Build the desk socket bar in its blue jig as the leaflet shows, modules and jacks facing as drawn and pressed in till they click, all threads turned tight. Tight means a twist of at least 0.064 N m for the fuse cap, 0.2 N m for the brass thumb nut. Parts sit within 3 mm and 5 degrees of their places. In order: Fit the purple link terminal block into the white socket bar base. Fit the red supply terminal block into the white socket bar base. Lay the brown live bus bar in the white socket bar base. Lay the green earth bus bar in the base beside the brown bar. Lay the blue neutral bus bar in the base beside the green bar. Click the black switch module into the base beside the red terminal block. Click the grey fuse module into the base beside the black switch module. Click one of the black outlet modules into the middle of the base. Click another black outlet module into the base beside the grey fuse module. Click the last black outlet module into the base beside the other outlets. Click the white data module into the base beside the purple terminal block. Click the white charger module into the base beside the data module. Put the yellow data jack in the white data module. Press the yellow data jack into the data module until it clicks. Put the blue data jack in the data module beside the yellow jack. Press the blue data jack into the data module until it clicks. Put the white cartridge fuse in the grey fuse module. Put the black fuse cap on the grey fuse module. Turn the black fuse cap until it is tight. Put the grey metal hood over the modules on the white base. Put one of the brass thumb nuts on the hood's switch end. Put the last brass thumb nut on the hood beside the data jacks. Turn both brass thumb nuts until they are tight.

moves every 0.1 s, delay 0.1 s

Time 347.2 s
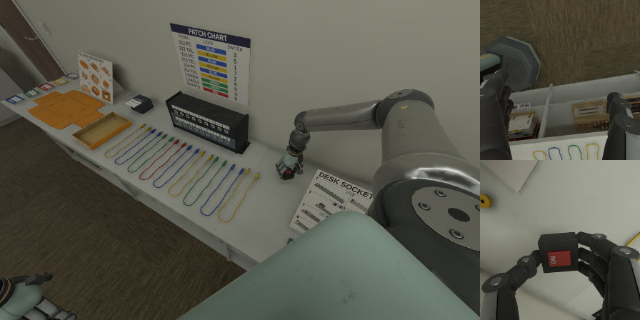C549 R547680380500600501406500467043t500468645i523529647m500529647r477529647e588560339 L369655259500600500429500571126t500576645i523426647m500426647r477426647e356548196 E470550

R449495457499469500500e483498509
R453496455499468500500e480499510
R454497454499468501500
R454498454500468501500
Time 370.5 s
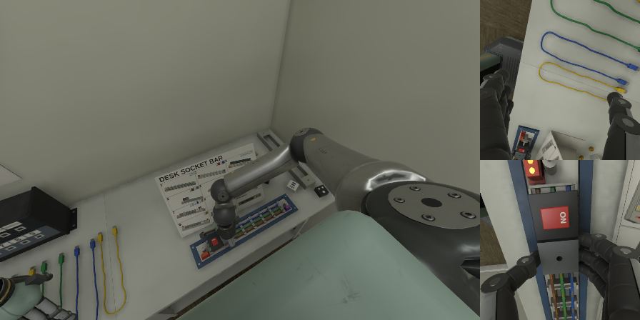C549 R483697315497600503452496588043t500468644i523529646m500529646r477529646e545591341 L369655260500600500429500571126t500576645i523426647m500426647r477426647e356548197 E470550

R502496499t500507499i500496500m500496500r500496500
R501495499t500499500i500501500m500501500r500501500
hold
hold
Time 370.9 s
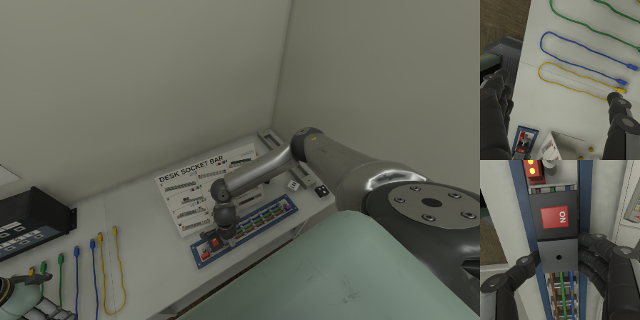C549 R483696314497600502452497588047t500466645i523530647m500530646r477531647e546590340 L370655259500600500429500571126t500576645i523426647m500426647r477426647e357548195 E470550

R502497499t500500499i500501500m500501500r500501500
Rt500498500i500503500m500503500r500503500
Rt500494500i500507500m500507500r500507500
Rt500493501i500507500m500507500
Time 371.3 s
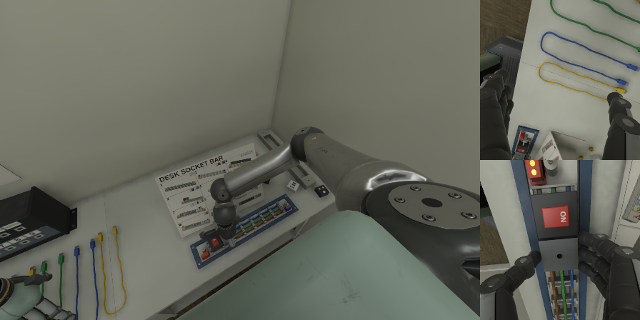C549 R483695315497600503452496588053t500464644i523535647m500535646r477535646e546590341 L370655260500600500429500571126t500576645i523426647m500426647r477426647e357548196 E470550

Rt500496501i500505500m500505500
Rm500502500r500502500
R502500500
hold
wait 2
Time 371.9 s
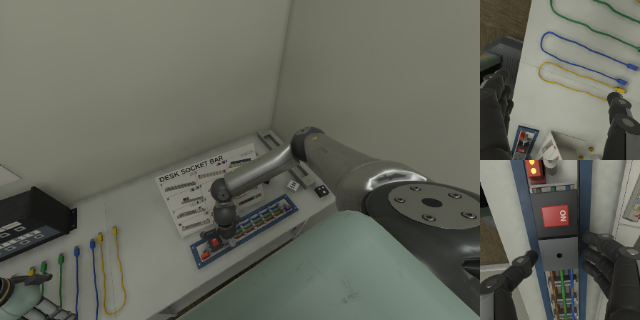C549 R483695315497600503452496588059t500461645i523538647m500538646r477538646e546590341 L370655260500600500429500571126t500576645i523426647m500426647r477426647e356548196 E470550

R501488500t500497500i500503500m500503500r500504500
R504477501t500494500i500506500m500506500r500506500e504486507
R517475507500495500500i500505500e517480509
R533480514499488500500e534479507
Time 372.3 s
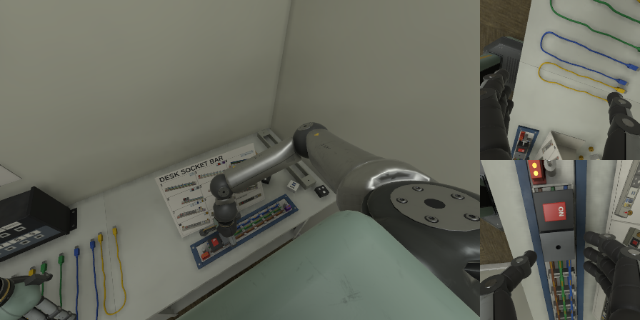C549 R486688316497600503450496586067t500457645i523542647m500542646r477542646e550585343 L370655260501600500429500571126t500576645i523426647m500426647r477426647e357548196 E470550

R546488521499483500500e548479503
R555495526500480500500e556478498
R557499526500479500500e556478493
R558500528500479499500
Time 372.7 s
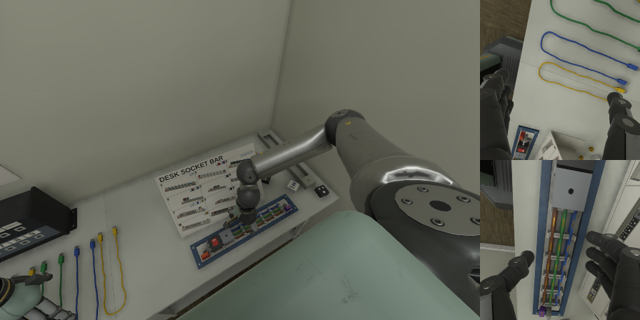C549 R508685326497600501427497569071t500455645i523543647m500543646r477543646e573575342 L370655259500600500429500571126t500576645i523426647m500426647r477426647e356548196 E470550

R557500526499479499500
R557500527500479499500
R556500527500479500500
R557500527500479500500
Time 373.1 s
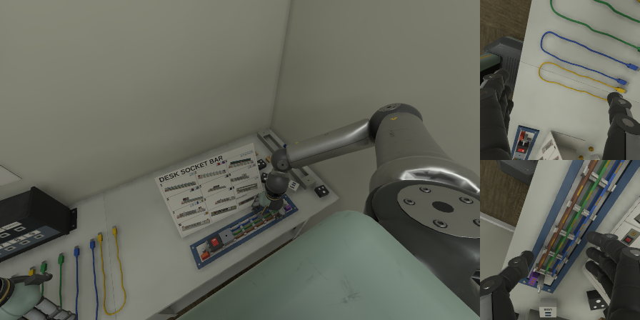C549 R532685338498600500410498543071t500455645i523543647m500543646r477543646e594567334 L369655260500600500429500571126t500576645i523426647m500426647r477426647e356548196 E470550

R558499527500478499500e531481481
R557499527500478499500
R556500528500479500500
R557500527501479500500
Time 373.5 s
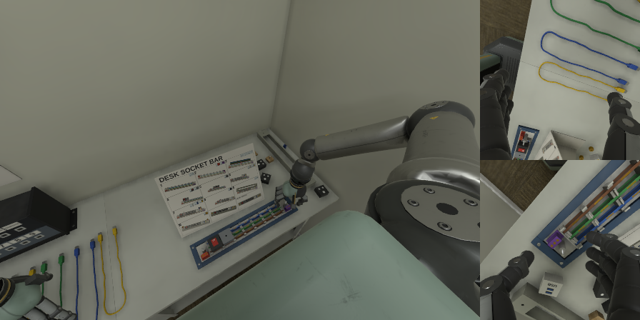C549 R558685350498600499401499512071t500455645i523543647m500543646r477543646e606561325 L369655260500600500429500571126t500576645i523426647m500426647r477426647e356548196 E470550

R556499527501479499500
R558500526501478499500
R557500526500478500500
R556500526500479499500
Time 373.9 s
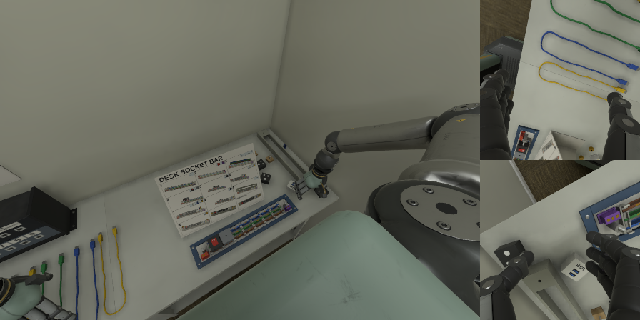C549 R586685363499600499403499476071t500455645i523543647m500543646r477543646e611559319 L369655260500600500429500571126t500576645i523426647m500426647r477426647e356548196 E470550

R548504523501482499500
R537509518501485500500
R522515510501491500500
R510517504
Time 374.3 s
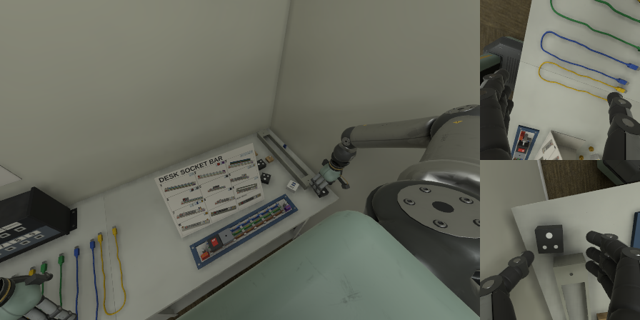C549 R599689370499600499409499459071t500455645i523543647m500543646r477543646e609561321 L369655260500600500429500571126t500576645i523426647m500426647r477426647e356548196 E470550

R502511500
hold
hold
hold
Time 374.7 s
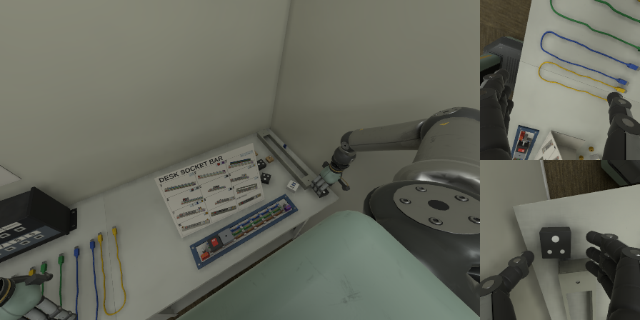C549 R600692370500600500409500459071t500455645i523543647m500543646r477543646e608562322 L369655260500600500429500571126t500576645i523426647m500426647r477426647e356548196 E470550

hold
hold
R499499499
R498499498
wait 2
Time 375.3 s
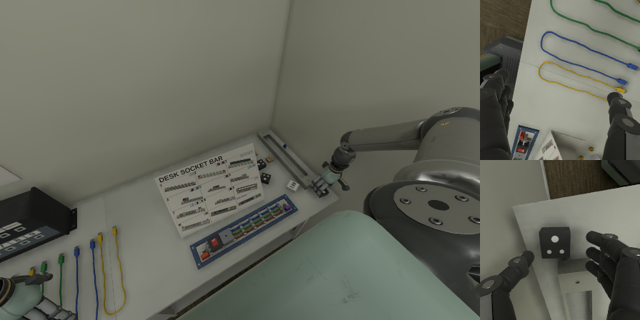C549 R599692370500600500409500459071t500455645i523543647m500543646r477543646e608562322 L369655260500600500429500571126t500576645i523426647m500426647r477426647e356548196 E470550

hold
R503504500500502500500t500503500i500497500m500497500r500497500e494501507
R505509502500505500500t500505500i500495500m500495500r500495500e491503508
R504511504e491508507
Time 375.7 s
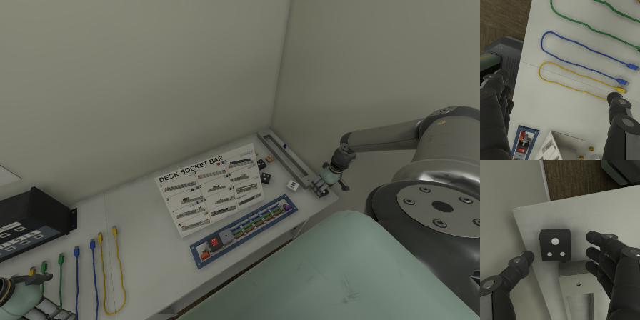C549 R600694371500600500408500462067t500456645i523541647m500542646r477542646e607563324 L369655260500600500429500571126t500576645i523426647m500426647r477426647e356548196 E470550

R503513500500502499500t500505500i500495500m500495500r500495500
R501512499t500505500i500495500m500495500r500495500
R500511499t500505500i500495500m500495500r500495500
R500506499t500505500i500495500m500495500r500495500
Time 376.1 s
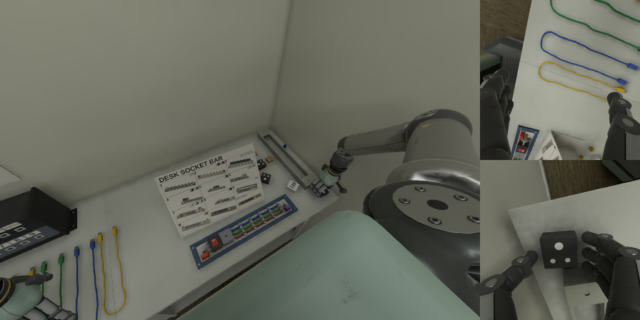C549 R601701371501600500407500464055t500462645i523535647m500535646r477535646e603567326 L369655260500600500429500571126t500576645i523426647m500426647r477426647e356548196 E470550

Rt500505500i500495500m500495500r500495500
R500499499t500505500i500495500m500495500r500495500
Rt500505500i500495500m500495500r500495500
Rt500505500i500495500m500495500r500495500
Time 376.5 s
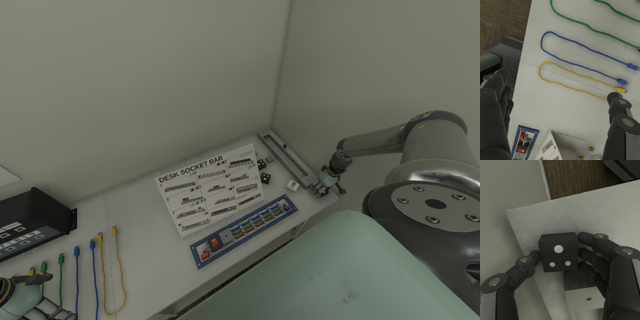C549 R601701371501600500407500464047t500466645i523530647m500531646r477531647e603567326 L369655260500600500429500571126t500576645i523426647m500426647r477426647e356548196 E470550

Rt500501500i500499500m500495500r500500501
Rt500510497i500495499m500496499r500496499
Rt500521494i500490498m500492498r500491498
R500498499t500529490i500486496m500487497r500485496
R500488499
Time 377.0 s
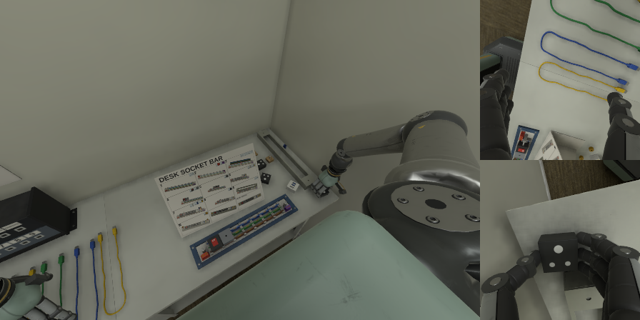C549 R601700371501600500407500464043t500469645i523529647m500530647r477530647e603567326 L369655260500600500429500571126t500576645i523426647m500426647r477426647e356548196 E470550

R500476499i500484496m500485496r500485496
R499466498
R496461496500499500500
R490464493500491500500
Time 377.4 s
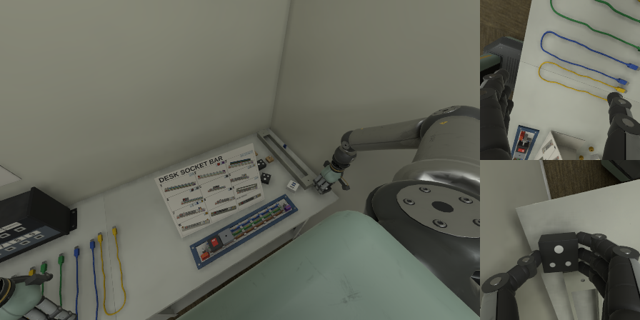C549 R600686370500600500408501462043t500469644i523529647m500529646r477530646e610560320 L369655260500600500429500571126t500576645i523426647m500426647r477426647e356548196 E470550

R483472489499481500500
R474483484499471500500
R469492480500463500500
R466497478500460500500
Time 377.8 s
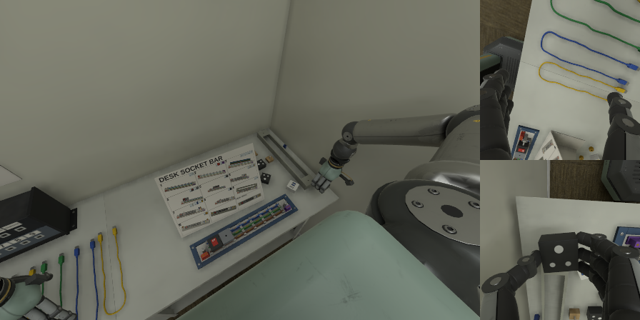C549 R590680364501600500430500429043t500469644i523529647m500529646r477530646e614556316 L369655260500600500429500571126t500576645i523426647m500426647r477426647e356548196 E470550

R464498477499460500500
R464499477499460500500
R463499476499459500500
R463499476500459500500
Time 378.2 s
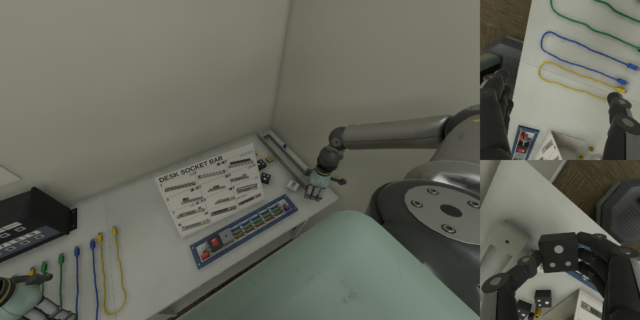C549 R572679354502600499491499400043t500469644i523529647m500529646r477530646e613557318 L369655260500600500429500571126t500576645i523426647m500426647r477426647e356548196 E470550

R464499477500460501500e490502512
R464499477500460501500
R464499477500460500500
R464500476500460500500
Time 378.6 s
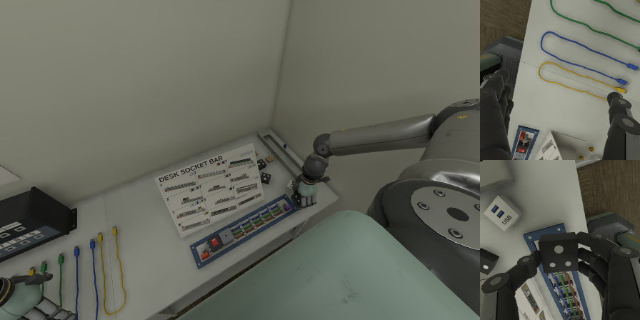C549 R556679344502600500550499414043t500469644i523529647m500529646r477530646e608558323 L369655260500600500429500571126t500576645i523426647m500426647r477426647e356548196 E470550

R463499476500459500500
R464499476500459500500
R465499477500460500500e473506521
R464499477500460500500e469505523
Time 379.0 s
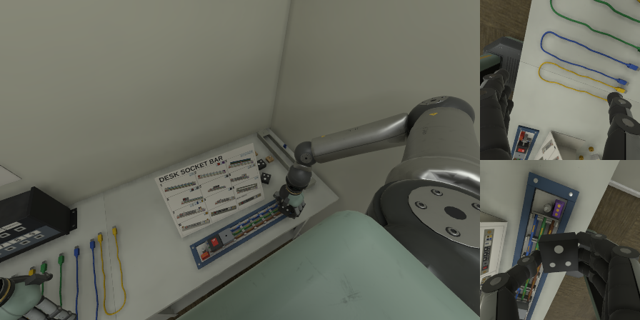C549 R542679336502600501588499452043t500469644i523529647m500529646r477530646e599561331 L369655260500600500429500571126t500576645i523426647m500426647r477426647e356548196 E470550

R464499477500460500500e466505523
R465499477500460500500
R466499478500462500500
R474500482500470500500
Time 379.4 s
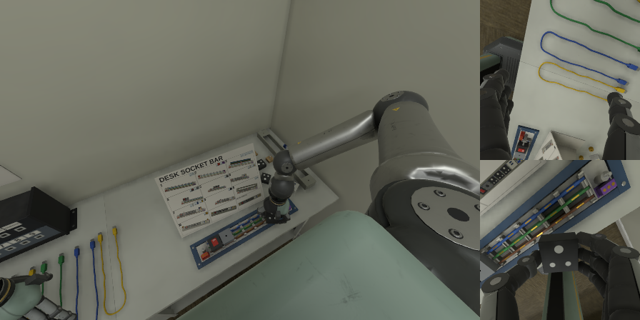C549 R527679326501600502599499510043t500469644i523529647m500529646r477530646e585564340 L369655260500600500429500571126t500576645i523426647m500426647r477426647e356548196 E470550

R482499487501479500500
R491499493500489501500
hold
R501500500500500500500
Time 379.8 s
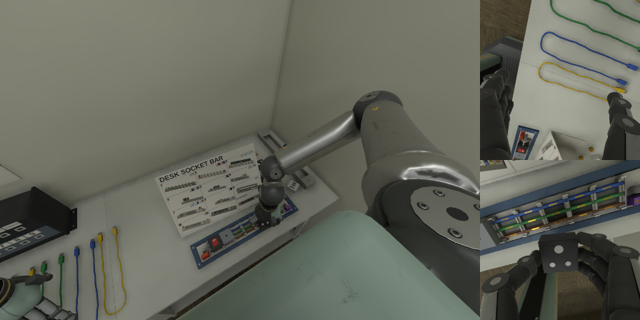C549 R521679323500600502595499530043t500469644i523529647m500529646r477530646e579565342 L370655260500600500429500571126t500576645i523426647m500426647r477426647e356548196 E470550

hold
hold
R501499499
hold
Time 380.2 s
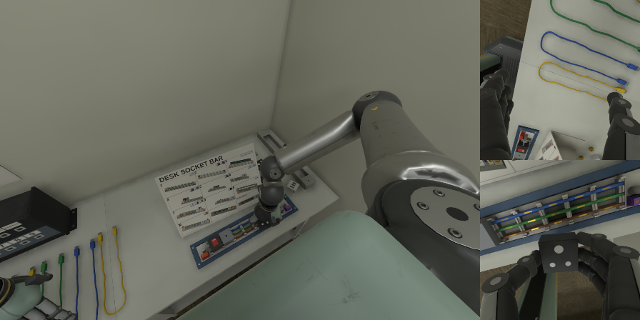C549 R521679323501600502595499530043t500469644i523529647m500529646r477530646e579565342 L369655260500600500429500571126t500576645i523426647m500426647r477426647e356548196 E470550

B500499504
B499496519
B499492537
B498490551
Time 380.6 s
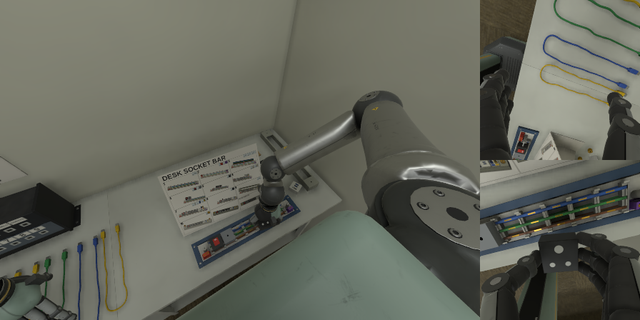C549 R521679323501600502596499530043t500469644i523529647m500529646r477530646e579565342 L370655260500600500429500571126t500576645i523426647m500426647r477426647e356548196 E470550

B498490553
B499491547
B499493533
B499497514
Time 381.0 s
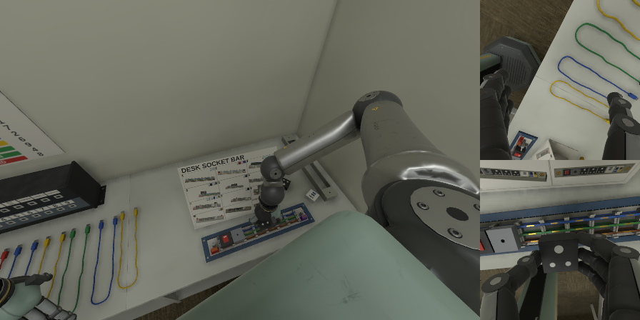C549 R521679323501600502596499530043t500469644i523529647m500529646r477530646e579565343 L369655260500600500429500571126t500576645i523426647m500426647r477426647e356548196 E470550

hold
hold
hold
hold
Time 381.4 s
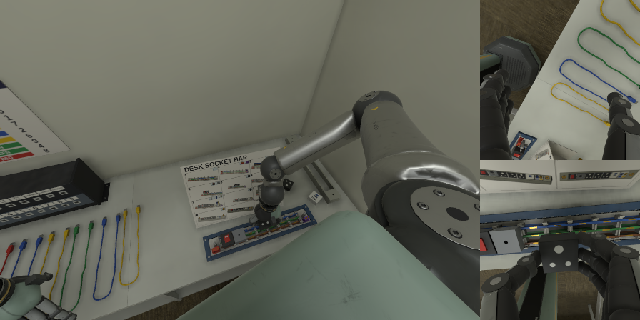C549 R521679323501600502596499530043t500469644i523529647m500529646r477530646e579565342 L369655260500600500429500571126t500576645i523426647m500426647r477426647e356548196 E470550

hold
R501507498
R501515498
R501518499
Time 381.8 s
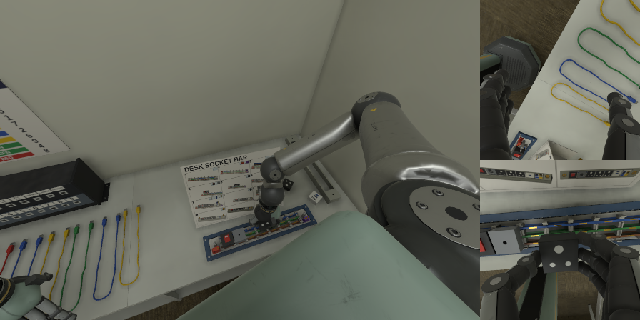C549 R521683323501600502596499530043t500469644i523529647m500529646r477530646e578567343 L369655260500600500429500571126t500576645i523426647m500426647r477426647e356548196 E470550

R501517499
R501510499
hold
hold
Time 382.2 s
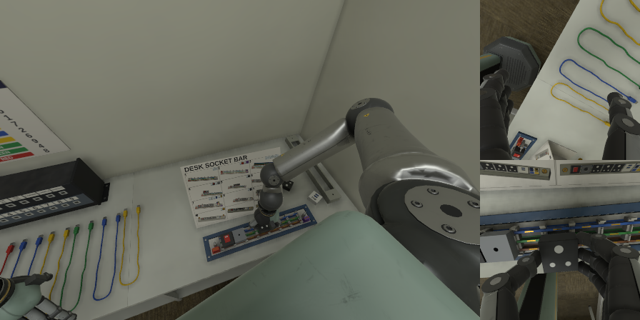C549 R521687323501600502596499530043t500469644i523529647m500529646r477530646e577570342 L369655260500600500429500571126t500576645i523426647m500426647r477426647e356548196 E470550

hold
R500504500
R499508501500500499500
R499511501
R500512500
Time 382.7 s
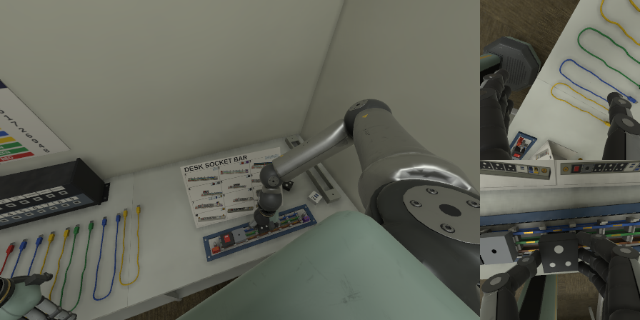C549 R521690323502600502595498530043t500469644i523529647m500529646r477530646e575571343 L369655260500600500429500571126t500576645i523426647m500426647r477426647e356548196 E470550

R501511499
R501508499
R501506499
R501505499
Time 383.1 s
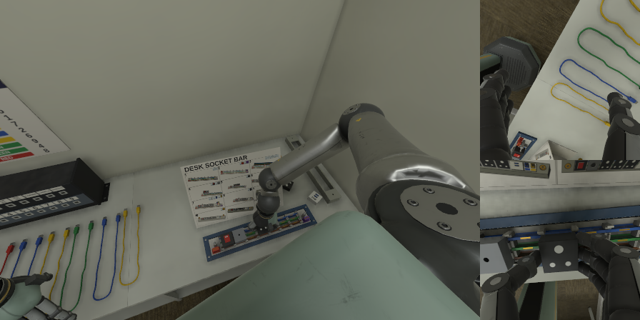C549 R521695323502600502595498530043t500469644i523529647m500529646r477530646e574574342 L369655260500600500429500571126t500576645i523426647m500426647r477426647e356548196 E470550

R501503500
hold
hold
hold
